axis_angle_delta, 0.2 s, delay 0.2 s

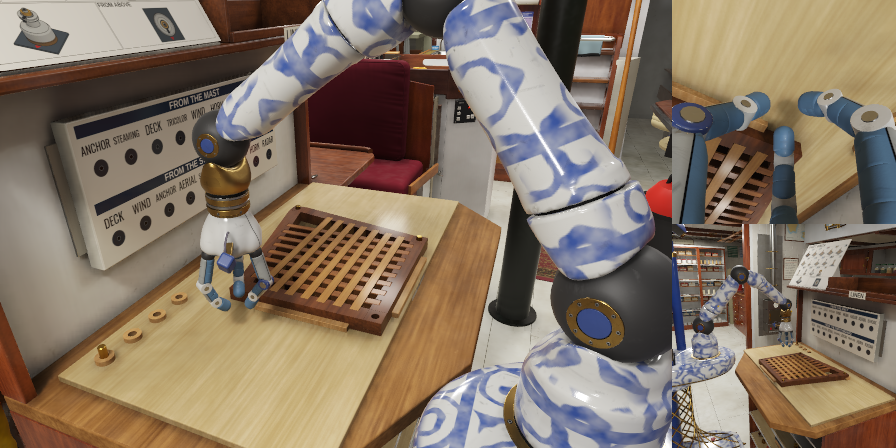R 539 -56 77, 4 -1 -100, 100 2 4, 26, tips 0 -21 146, 18 11 147, -18 10 147. Base. Camera 150 437 487, 37 -83 -43, -92 -40 -2

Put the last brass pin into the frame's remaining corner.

position: 5.0 8.1 0.3; rotation: 0.35 0.94 -0.06 1.0; gripper: 2.6; thumb: 0.0 0.1 0.1; index: 0.0 0.0 0.0; middle: 0.0 0.0 0.0
base: 0.0 0.0 0.0
